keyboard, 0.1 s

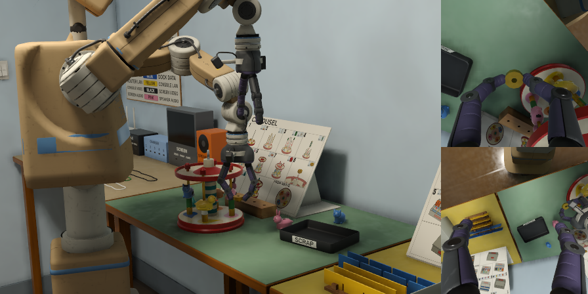R 61 196 1439, 0 100 0, -25 0 97, 126, tips 0 -74 146, 0 74 147. L 33 453 1673, -1 100 0, -97 -1 26, 23, tips 0 20 146, 0 -20 147. Base. Camera 1356, -1 18 98, 100 3 0

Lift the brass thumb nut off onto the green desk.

L> f23 x14
